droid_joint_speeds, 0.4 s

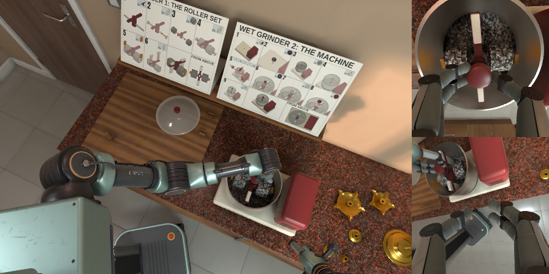R joints 51 -12 55 18 -100 61, 651 -27 383, 3 44 -90, 68 -67 -31, 25, tips 0 -22 145, 12 20 147, -12 21 147. L joints 36 1 60 1 -96 142, 605 245 235, 0 0 -100, 79 -61 0, 32, tips 0 24 145, 12 -23 146, -12 -26 146. Torso joints 920. Base. Camera 354 29 1300, 7 37 -92, 98 -17 0

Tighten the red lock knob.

[0.00, 0.00, 0.00, 0.00, 0.00, 0.00, 0.81, 0.000, 0.000, 0.000, 0.000, 0.000, 0.000, 0.000, 0.000, 0.000, 0.02, -0.01, -0.03, -0.01, 0.00, -2.04, 0.87, 0.000, 0.000, 0.000, 0.000, 0.000, 0.000, 0.000, 0.000, 0.000, 0.000, 0.000, 0.000, 0.000]
